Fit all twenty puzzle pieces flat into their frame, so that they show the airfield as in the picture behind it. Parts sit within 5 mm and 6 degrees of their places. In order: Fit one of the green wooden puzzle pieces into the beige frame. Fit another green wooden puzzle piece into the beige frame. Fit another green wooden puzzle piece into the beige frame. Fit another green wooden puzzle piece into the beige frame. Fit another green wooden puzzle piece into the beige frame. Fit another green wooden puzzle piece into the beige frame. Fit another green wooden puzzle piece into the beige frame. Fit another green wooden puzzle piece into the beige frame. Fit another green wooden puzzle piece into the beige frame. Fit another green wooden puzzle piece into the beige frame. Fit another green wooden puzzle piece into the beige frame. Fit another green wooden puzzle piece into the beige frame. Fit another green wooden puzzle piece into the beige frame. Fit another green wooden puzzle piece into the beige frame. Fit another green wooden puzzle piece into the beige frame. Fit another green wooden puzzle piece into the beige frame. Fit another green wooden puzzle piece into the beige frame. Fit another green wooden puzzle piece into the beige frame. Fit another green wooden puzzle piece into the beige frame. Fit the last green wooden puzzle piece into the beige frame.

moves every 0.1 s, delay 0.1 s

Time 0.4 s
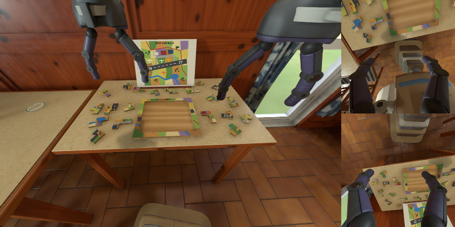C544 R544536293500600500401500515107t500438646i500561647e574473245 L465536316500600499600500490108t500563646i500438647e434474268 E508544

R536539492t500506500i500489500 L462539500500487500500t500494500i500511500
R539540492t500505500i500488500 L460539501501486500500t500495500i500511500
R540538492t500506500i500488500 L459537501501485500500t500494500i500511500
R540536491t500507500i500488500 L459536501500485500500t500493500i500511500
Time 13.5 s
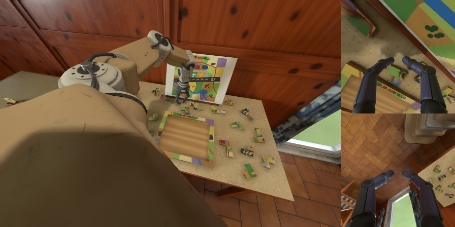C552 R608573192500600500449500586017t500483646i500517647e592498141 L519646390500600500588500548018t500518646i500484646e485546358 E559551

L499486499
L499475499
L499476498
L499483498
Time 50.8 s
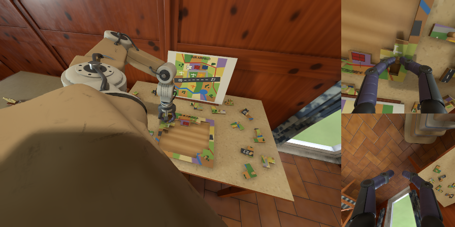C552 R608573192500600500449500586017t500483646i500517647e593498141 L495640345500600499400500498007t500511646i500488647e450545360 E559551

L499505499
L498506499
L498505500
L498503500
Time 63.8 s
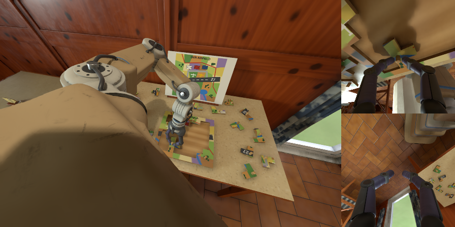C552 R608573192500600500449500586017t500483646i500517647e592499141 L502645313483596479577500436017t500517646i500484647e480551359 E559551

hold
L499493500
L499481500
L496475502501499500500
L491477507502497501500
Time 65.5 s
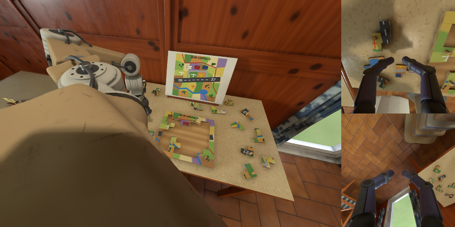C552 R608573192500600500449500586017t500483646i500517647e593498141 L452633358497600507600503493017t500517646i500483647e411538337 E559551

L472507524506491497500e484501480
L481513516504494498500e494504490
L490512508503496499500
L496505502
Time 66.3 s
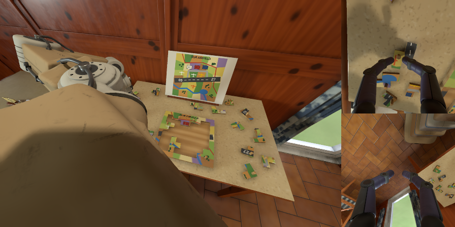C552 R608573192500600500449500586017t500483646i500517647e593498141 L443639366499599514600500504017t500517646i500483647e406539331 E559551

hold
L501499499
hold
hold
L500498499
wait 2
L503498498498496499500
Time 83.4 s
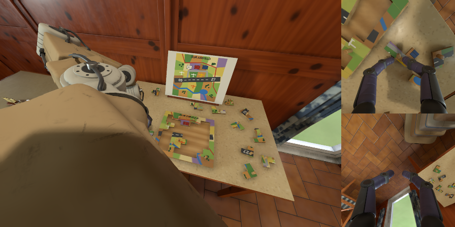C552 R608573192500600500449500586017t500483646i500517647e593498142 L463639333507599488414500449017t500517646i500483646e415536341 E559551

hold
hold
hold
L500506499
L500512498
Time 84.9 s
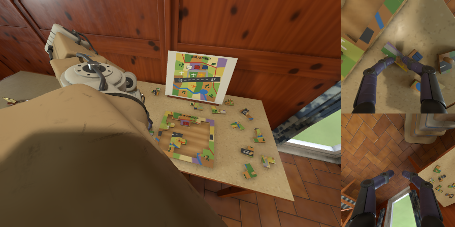C552 R608573192500600500449500586017t500483646i500517647e593498141 L463646333507599488414500449017t500517646i500484646e419538345 E559551

Lt500495500
Lt500495500i500505500
Lt500497499i500504499
L500499499t500494497i500510496
Lt500490495i500516493
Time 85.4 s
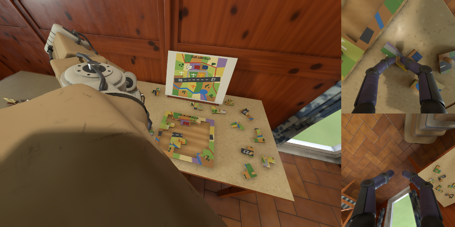C552 R608573192500600500449500586017t500483646i500517647e593498141 L463646333507599488414500449008t500512646i500488647e419538345 E559551

Li500516492
L500492499t500489495i500516492
L500481498i500516493
L502474498500503500500
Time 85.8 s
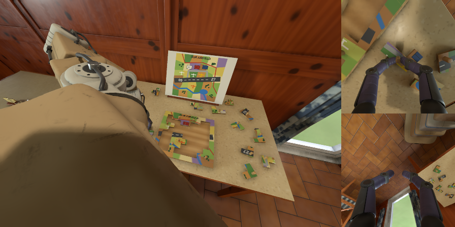C552 R608573192500600500449500586017t500483646i500517647e593498141 L463642333507599488414500449007t500512646i500489646e417537343 E559551

L506473500500509500500
L513479501500519500500
L521486501500531500500
L528491502500541501500
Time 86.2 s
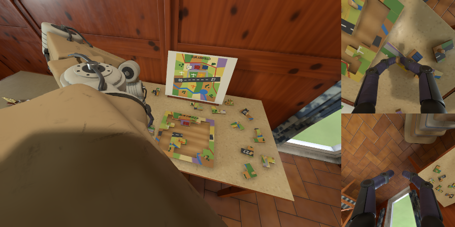C552 R608573192500600500449500586017t500483646i500517647e593498142 L469633333504599487403501475007t500512646i500489646e420537346 E559551

L531495502500544501500
L531497501500545500500
L531497501500545500500
L531498501500545500500e553506518
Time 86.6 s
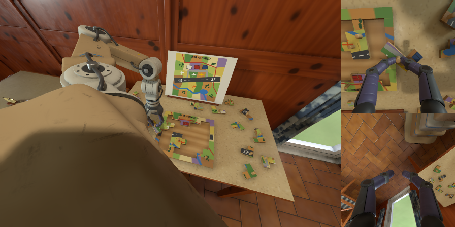C552 R608573192500600500449500586017t500483646i500517647e593498141 L484632334493599487413500549007t500512646i500489646e440541357 E559551

L531498500500545500500e553501514
L530498501501544500500e552495510
L530499501501544500500e555489506
L530498501500545500500e551485502
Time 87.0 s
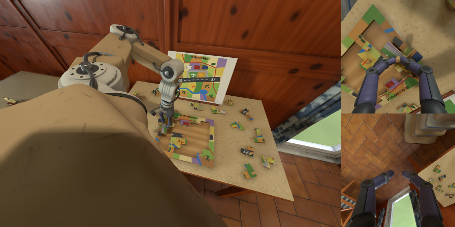C552 R608573192500600500449500586017t500483646i500517647e592498141 L497632335487599495463500593007t500512646i500489646e463539362 E559551

L529498501500545500500e547491498
L529498501501544500500e541496496
L529499501500545499500e537497494
L529499500500545499500
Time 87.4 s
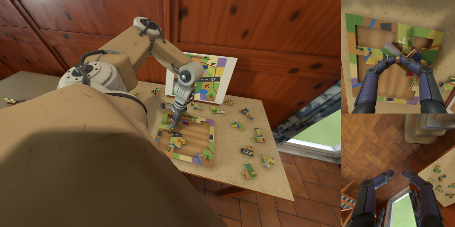C552 R608573192500600500449500586017t500483646i500517647e592498141 L508632336486599503521500598007t500512646i500489646e481536360 E559551

L529500500500545500500
L526501501500542500500
L524502501500538499500
L518505501500529499500
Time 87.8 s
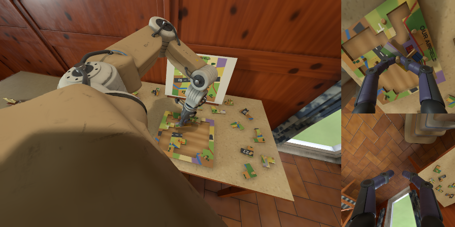C552 R608573192500600500449500586017t500483646i500517647e592498141 L521633337491599511578500562007t500512646i500489646e491536357 E559551

L512509500500520499500
L506512500500511499500
L501514500
L499511500
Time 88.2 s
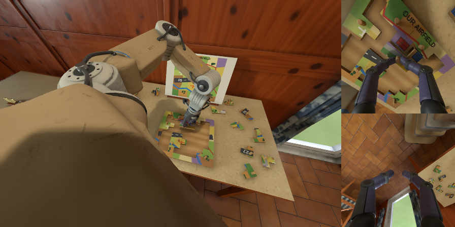C552 R608573192500600500449500586017t500483646i500517647e592498141 L524639337493599512586500550007t500512646i500489646e494539355 E559551

hold
L499500499
hold
hold
L499501500501500499500
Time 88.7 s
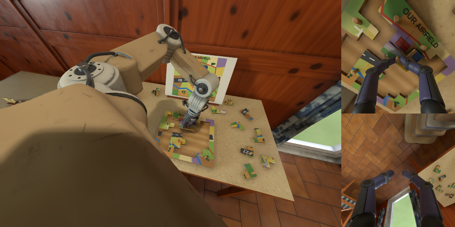C552 R608573192500600500449500586017t500483646i500517647e592498141 L524640337493599512586500551007t500512646i500489646e494540355 E559551

L499503500
L499506499
L499507499
L499504500500500499500e502500499
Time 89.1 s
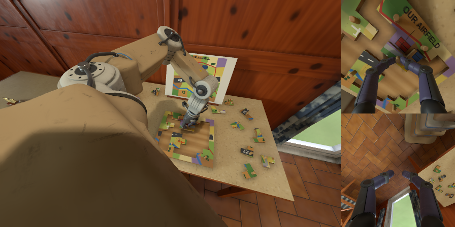C552 R608573192500600500449500586017t500483646i500517647e592498141 L524643337494599512586499551007t500512646i500489646e495542355 E559551

L498501501
L498500502
L498501501
L499501501
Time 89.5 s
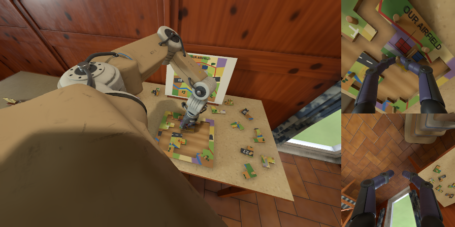C552 R608573192500600500449500586017t500483646i500517647e592498141 L524644338495599512586498551007t500512646i500489646e495542355 E559551

L499501500
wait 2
Lt500492497i500512495
Lt500497499i500504499
Lt500501500i500499500
Lt500503500i500497500
Lt500504500i500496500
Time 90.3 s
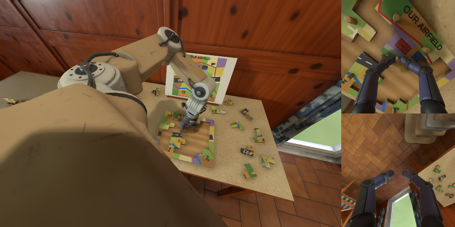C552 R608573192500600500449500586017t500483646i500517647e592498141 L524645338495599512586498551010t500514646i500487647e494542355 E559551

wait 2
Lt500501500
Lt500501500i500499500
hold
L499497500
L499487500
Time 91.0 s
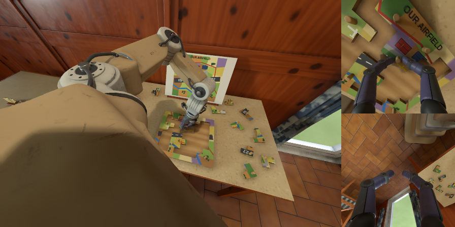C552 R608573192500600500449500586017t500483646i500517647e592498141 L523645338495599512586498551017t500517646i500484647e494542355 E559551

L499476501500499500500
L502475506500496499500
L505480513499490497500
L511486526498481495500
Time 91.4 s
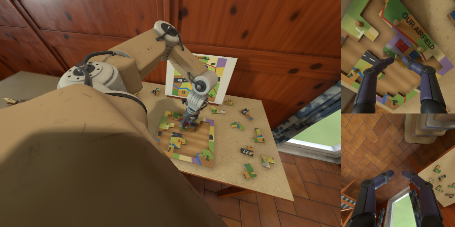C552 R608573192500600500449500586017t500483646i500517647e592498141 L524636340496599512584497555018t500517646i500483647e491537357 E559551

L516491537498473493500
L519495543497469492500
L520497546496467491500
L520499546496467491500
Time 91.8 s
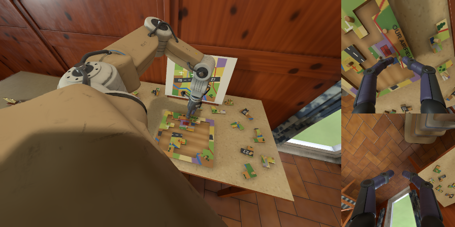C552 R608573192500600500449500586017t500483646i500517647e592498141 L533633359503600506549493587018t500517646i500483647e485537359 E559551

L520500545495467491500
L518502539495471493500
L514505534496475494500
L511510524497482496500
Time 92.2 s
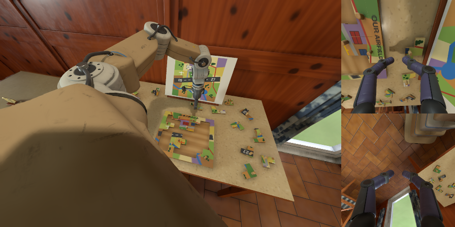C552 R608573192500600500449500586017t500483646i500517647e592498141 L541634375511599501510498599018t500517646i500483647e488541358 E559551

L506514514498489497500
L503510506500495498500
hold
L499499498501500500500
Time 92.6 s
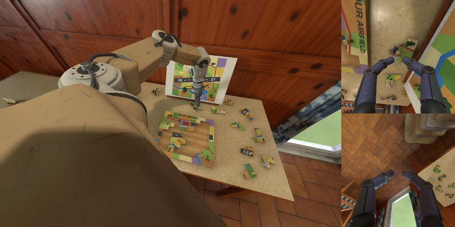C552 R608573192500600500449500586017t500483646i500517647e592498141 L543639381514599500495500600018t500517646i500483647e491545356 E559551

hold
L499500498
L499505499
L499511499
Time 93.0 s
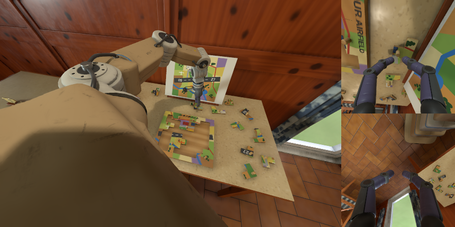C552 R608573192500600500449500586017t500483646i500517647e592498141 L543640381514599501495500600018t500517646i500483647e491545356 E559551

L499513498
L499510499
L499507499
L499504499
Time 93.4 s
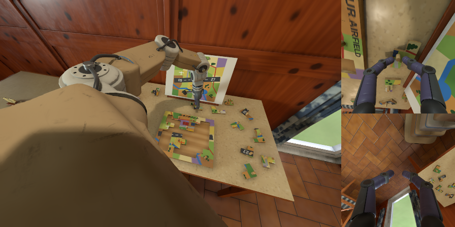C552 R608573192500600500449500586017t500483646i500517647e592498141 L543645381514599501495500600018t500517646i500483647e493549355 E559551

hold
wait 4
L499498498
hold
hold
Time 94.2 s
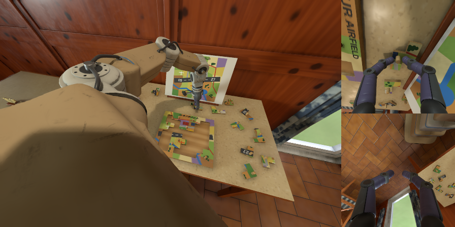C552 R608573192500600500449500586017t500483646i500517647e592498141 L543646380514599501495500600018t500517646i500483647e493549355 E559551

Lt500495500i500505500
hold
Lt500495500i500505500
Lt500495500i500505500
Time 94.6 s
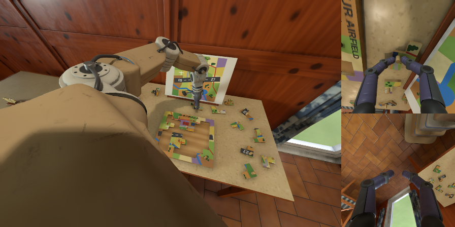C552 R608573192500600500449500586017t500483646i500517647e592498141 L543646380514599501495500600009t500513647i500487647e493549355 E559551

Lt500497499i500504498
Lt500494497i500510496
Lt500490495i500516492
Lt500489495
L499496499i500516493
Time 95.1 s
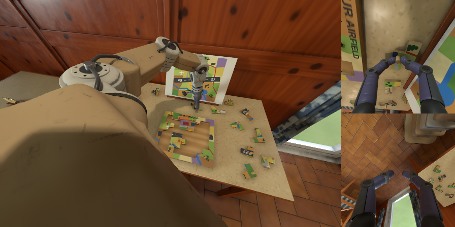C552 R608573192500600500449500586017t500483646i500517647e592498141 L543646380514599501495500600007t500512646i500488646e493549355 E559551

L499486499
L499476498500501500500
L499472494500505500500
L498473489500512500500e495481504
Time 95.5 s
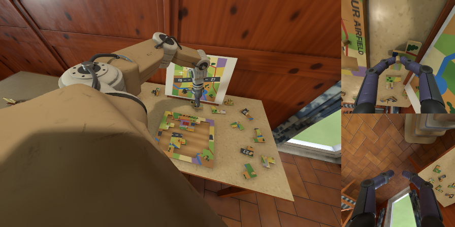C552 R608573192500600500449500586017t500483646i500517647e592498141 L543638379514599501499500600007t500512646i500489646e490544357 E559551

L497481480500523500500e496484504
L497489472500533500500e497488502
L496493467500538500500
L496495466499539500500
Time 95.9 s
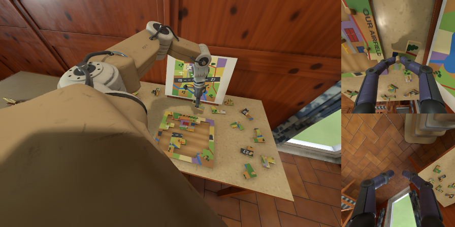C552 R608573192500600500449500586017t500483646i500517647e592499141 L542633367513599494549499587007t500512646i500489646e486538358 E559551

L496497465499540501500
L497498466500540501500
L497499465500541500500
L497500466499540500500
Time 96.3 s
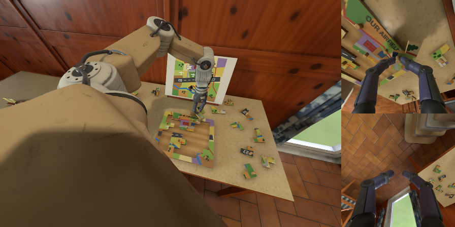C552 R608573192500600500449500586017t500483646i500517647e592499141 L541633354507599489587499550007t500512646i500489646e489535358 E559551

L497501469499536500500
L497503473500531500500e515496494
L497507481500522500500e514498494
L498511488500513500500e512504496
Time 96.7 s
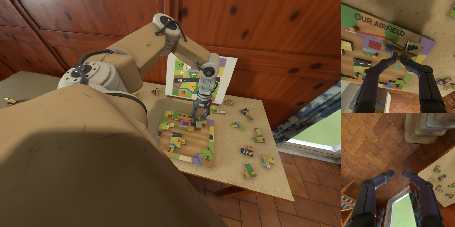C552 R608573192500600500449500586017t500483646i500517647e592498141 L540634342501599487600500506007t500512646i500489646e494534356 E559551

L499514494500506500500e509509496
L499513498
L499508500
L499502500
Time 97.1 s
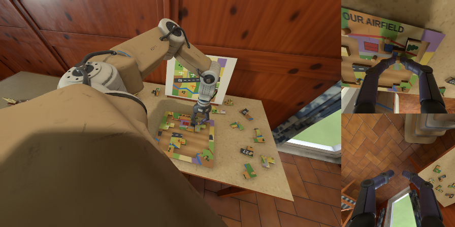C552 R608574192500600500449500586017t500483646i500517647e592499141 L540641341500599486600500501007t500512646i500489646e496537354 E559551

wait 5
L499499500
hold
hold
hold
L499501500499502500500
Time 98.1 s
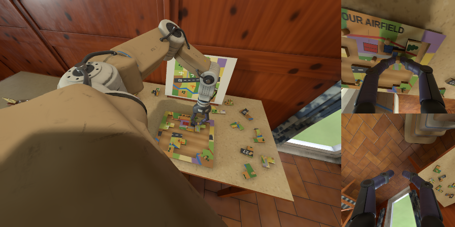C552 R608574192500600500449500586017t500483646i500517647e592499141 L540641341500599487600500501007t500512646i500489646e496538355 E559551

L499503500499504500500
L499505499
L499506499
L498505501
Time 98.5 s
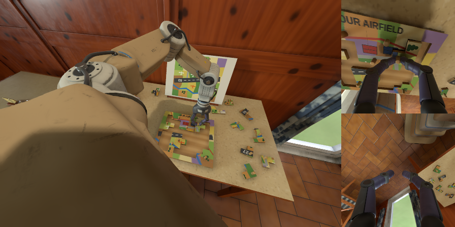C552 R608574192500600500449500586017t500483646i500517647e592499141 L540643341500599486600500498007t500512646i500489646e497539354 E559551

L498503502
L498502501
L498502500
hold
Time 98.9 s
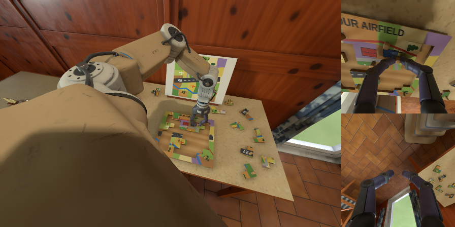C552 R608574192500600500449500586017t500483646i500517647e592499141 L539645342500599486600500497007t500512646i500489646e497540354 E559551

hold
Lt500492497i500512496
Lt500497499i500504499
Lt500501500i500499500
Lt500503500i500497500
Lt500504500i500496500
hold
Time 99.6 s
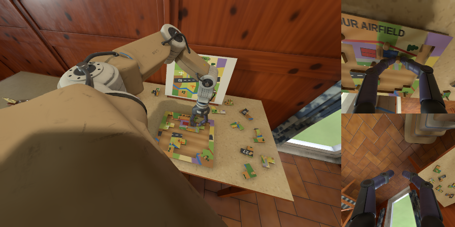C552 R608574192500600500449500586017t500483646i500517647e592499141 L539645342500599486600500498011t500514646i500486647e497540354 E559551

Li500498500
Li500498500
Lt500501500
Li500499500
L499497499t500501500
L499487499t500501500
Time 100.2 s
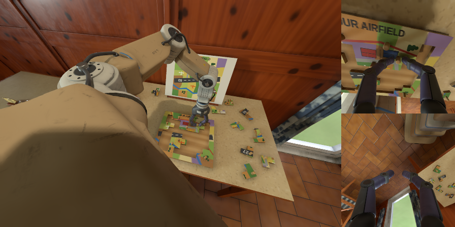C552 R608574192500600500449500586017t500483646i500517647e592499141 L539645342500599486600500498016t500516646i500484646e497540354 E559551

L498476500
L490475501501499500500
L480479503502498501500
L464486509503494503500
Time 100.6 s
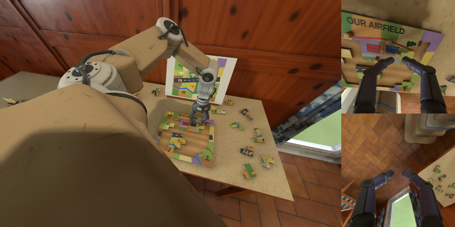C552 R608574192500600500449500586017t500483646i500517647e592499141 L537637342500599487600499499017t500517646i500484646e491534357 E559551

L449491515504491504500e459499512
L442495520506490504500
L441497524506490504500e450504509
L444497529506490504500e452508503
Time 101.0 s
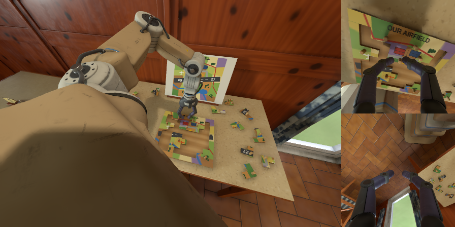C552 R608573192500600500449500586017t500483646i500517647e592498141 L516633350497600494599504512017t500517646i500484646e470534361 E559551

L445498534506490504500e453505500
L450499540507490503500
L454499544507489503500
L460499548507489503500
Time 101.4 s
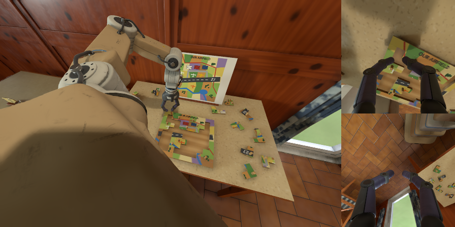C552 R608573192500600500449500586017t500483646i500517647e593499141 L491633369493600503595506530017t500517646i500484646e451536360 E559551

L465499552508490503500
L471499556508490503500
L477498558508490502500
L484499559509490502500
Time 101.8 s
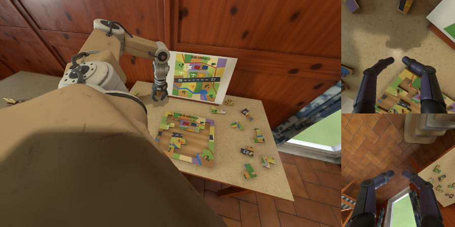C552 R608573192500600500449500586017t500483646i500517647e593499141 L478633393488599511589506545017t500517646i500484646e448537359 E559551

L488500560509490501500
L493501556508491501500
L497504549508492501500
L501510534506495500500
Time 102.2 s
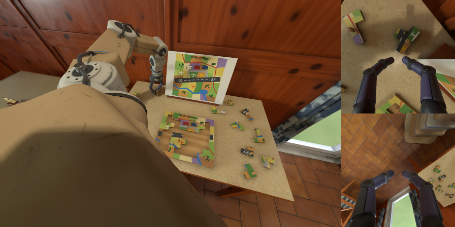C552 R608573192500600500449500586017t500483646i500517647e593499141 L473634415485597518583503556017t500517646i500484646e462541361 E559551

L502514520504497500500
L502509510503499500500
hold
L501499499
